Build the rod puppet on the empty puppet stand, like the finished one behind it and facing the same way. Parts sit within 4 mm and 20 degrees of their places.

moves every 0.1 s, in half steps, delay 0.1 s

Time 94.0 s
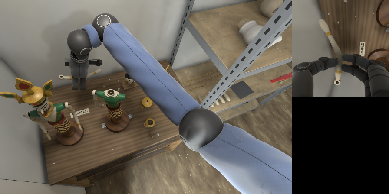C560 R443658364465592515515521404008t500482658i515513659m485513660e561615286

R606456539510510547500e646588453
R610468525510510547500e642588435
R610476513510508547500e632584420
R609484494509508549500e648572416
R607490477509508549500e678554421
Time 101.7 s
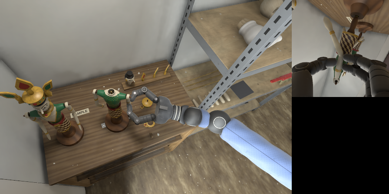C560 R497651329401500516484525405020t500477659i515519659m485519660e663636239

Rt500495500
Ri500503501
hold
Rm500501500
hold
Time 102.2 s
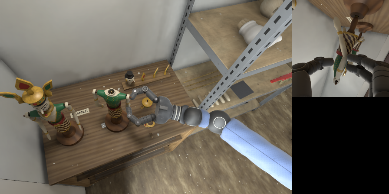C560 R497651329401500516484525405032t500472659i515527660m485527660e663636239

hold
hold
hold
hold
R512496495
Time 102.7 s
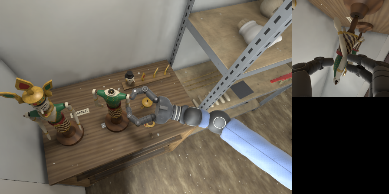C560 R497651329401500516484525405033t500472659i515527660m485527660e663636239

R525494493
R533486491
R534472492
R525446493
R509414496
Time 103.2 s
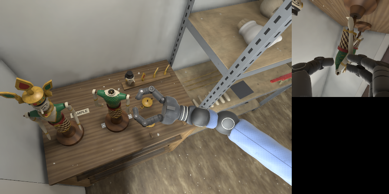C560 R504645328401500517484525405033t500472659i515527660m485527660e670632238

R500388496e517484514
R499372497
R497382496
R497402496
R499432497
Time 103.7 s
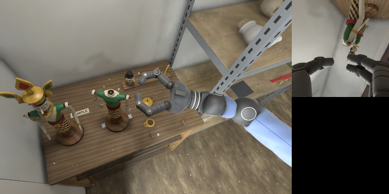C560 R504616327401500517484525404033t500472659i515527660m485527660e674627244

R501456498
R499478497
hold
hold
hold
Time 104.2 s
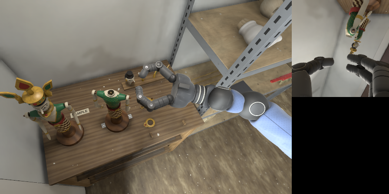C560 R505611327401500517484525404033t500472659i515527660m485527660e675626245

hold
B499500500
B489501500
B474502500
B463502500
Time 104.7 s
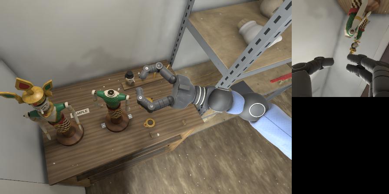C560 R506612324401500516484525404033t500472659i515527660m485527660e677626240

B462502500
B471502499
B486501499
hold
hold
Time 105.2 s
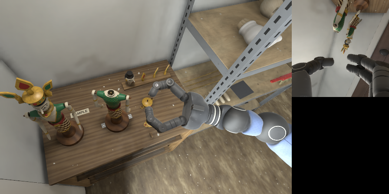C560 R512610311401500517484525405033t500472659i515527660m485527660e681626230

hold
hold
hold
hold
hold
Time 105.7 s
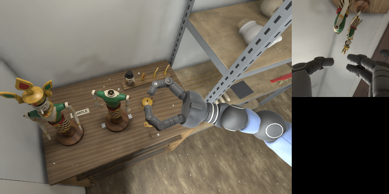C560 R512610312401500517484525405033t500472659i515527660m485527660e682626229

hold
hold
hold
hold
R500502496
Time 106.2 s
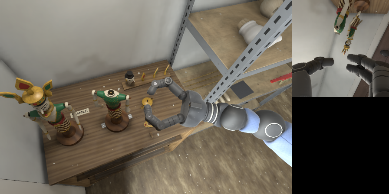C560 R512611312401500517484525405033t500472659i515527660m485527660e682626230

R499516497e502516501
R498534499e502536501
R498546499e500546500
R499548497e502544497
R500544496e502542497
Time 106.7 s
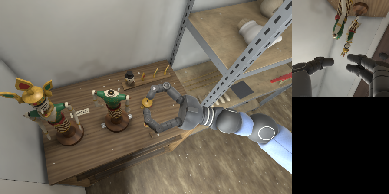C560 R512620312401500517484525405033t500472659i515527660m485527660e682635229

R500540496e501542498
R499532497e501540503
R497522498e502532505
Re503516504
R499498497
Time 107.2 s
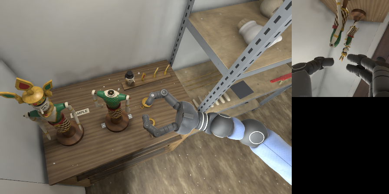C560 R511628312401500517484525405033t500472659i515527660m485527660e682644230

hold
hold
hold
R497488498499500497500t500493500i500507500m500507500
R493476501498500492500t500489506i500514510m500514510
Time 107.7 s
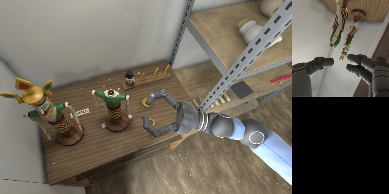C560 R511628312401501517484525404035t500470659i515528660m485528660e682643230

R481470505496500479500t500488509
R470470508491500467500i500508507
R470476513489502462500e470462591
R474482510488502464500t500499501e461466586
R476486510490502465500t500497501
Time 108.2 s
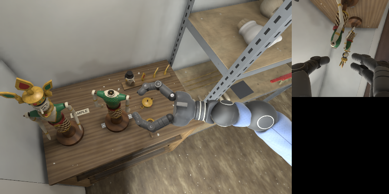C560 R505622315405527517489520403060t500458668i515541670m485541670e676635249

R476486510492500466500t500500499
R477488508492500466500t500501499
R479490509492502466500t500501500
R479490509492502466500
R477490508491502467500
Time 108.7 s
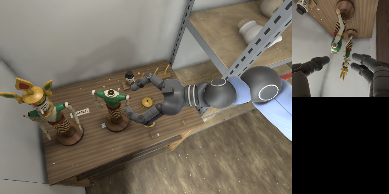C560 R500621318418555515492516402061t500458668i515541670m485541670e662622273

R478490506491502467500
R481492505493502471500
R484492505494502474500
R485494503493502476500
R482494504494502474500e433444554
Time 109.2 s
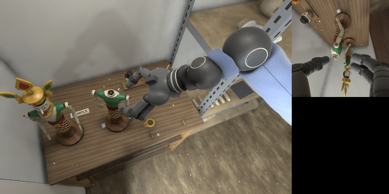C560 R496620320434574512493511401061t500458669i515541670m485541670e644608291

R480494503494502474500e444422558
R480492503495502476500e461400561
R484494505495502476500e471390557
R486496504495502476500e469390551
R485494503496502479500e464390544
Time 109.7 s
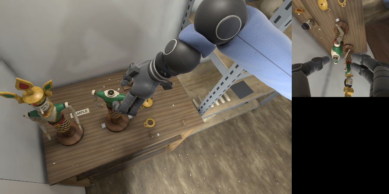C560 R491620322451587510493507401061t500458669i515541670m485541670e633583306

R485496503496504479500e458394538
R484494505494502478500e449396533
R484496505495502476500e440398529
R481498505496502475500e436392524
R478498506494504474500e423386519
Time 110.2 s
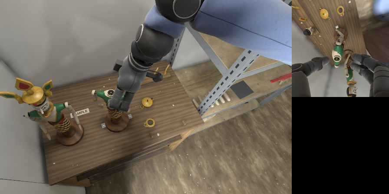C560 R488620324470595507492504400061t500458669i515541670m485541670e619555314

R476498507495504472500e409392511
R476498507495504472500e405396506
R473504508495504472500e395402496
R474514510495504468500e377410486
R476512510498502476500e391424482
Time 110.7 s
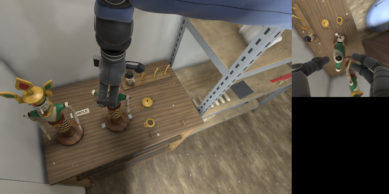C560 R482622327496600502488501401061t500458669i515541670m485541670e592527314

R487516502499502486500e436460487
R499512497e478484495
R502506497e490488497
Re497490498
hold
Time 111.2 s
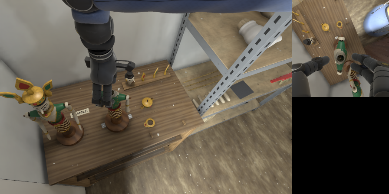C560 R481626328502600501487501401061t500458669i515541670m485541670e584519312

hold
hold
R499498497
R502504497
R502514497e492494498
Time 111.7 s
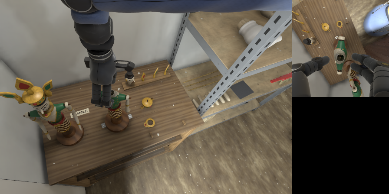C560 R481626328502600501488501401061t500458669i515541670m485541670e584519312

R502530497e490490497
R500540496500498500500e484490496
R501544494e484492496
R501538498e484490496
R501528498e484492496
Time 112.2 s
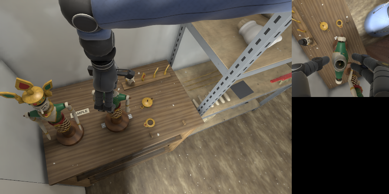C560 R481636328502600501488501401061t500458669i515541670m485541670e581515311

R502516497e490494497
R500506496e492498498
Re496502500
R499496497
Rt500502497i500496494m500496494
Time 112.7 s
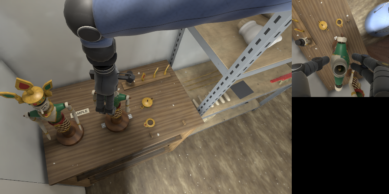C560 R481639328502600501488501401061t500458669i515541670m485541670e580513311

Rt500505492i500495492m500495492
Rt500504493i500496492m500495492
Ri500496495m500496495
Rt500501498i500495498m500495498
Rt500501498m500496499
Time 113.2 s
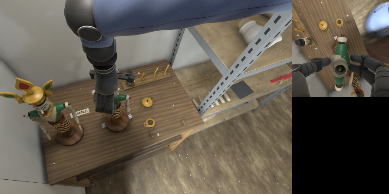C560 R481639328502600501488501401048t500463661i515533661m485533660e580513311

Rt500502498i500495500m500495500
Rt500500502i500499500m500495500
Rt500498504m500499500
Rt500502500i500498499
Rt500506498i500496499m500499499
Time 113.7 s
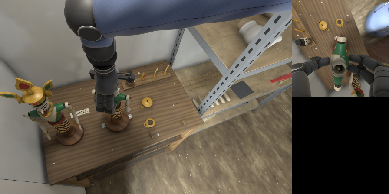C560 R481639328502600501488501401046t500462662i515531661m485530660e580513311

Rt500507496i500495498m500497498
Rt500506498
Rt500506497m500496499
hold
hold
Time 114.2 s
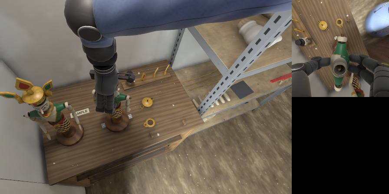C560 R481639328502600501488501401043t500464660i515530660m485529660e580513311

hold
hold
hold
hold
hold
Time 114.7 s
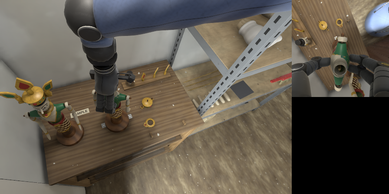C560 R481639328502600501488501401043t500464660i515530660m485529660e580513311

hold
R500492496
R500488496
R499490497500506500500
R499494497500512500500
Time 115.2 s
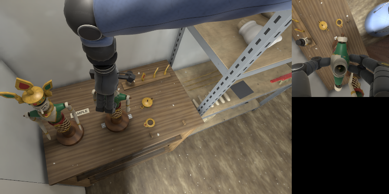C560 R481638328502600501487501401043t500464660i515530660m485529660e580513311

R501496498500516500500
R501496498502522501500
R499496497502532501500
R499496497502540501500
R499496497500548500500e494502499
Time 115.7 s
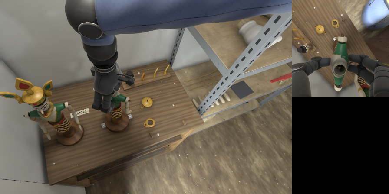C560 R481638328501600501463502407043t500464660i515530660m485529660e582516312

R501498498500556500500e490492497
R499496497502560501500
R501496498502560501500e507516504
R503498499502560501500e501516503
R501496498500560500500e492496498
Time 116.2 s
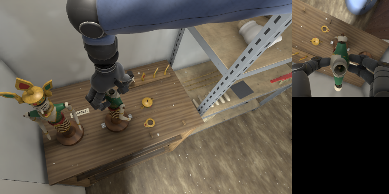C560 R482638328501600501420501440043t500464660i515530660m485529660e582516312

R499496497500562500500e492496498
R499496497502562501500
R499498497502562501500e501516503
R501498498500560500500e492494498
R501496498500560500500
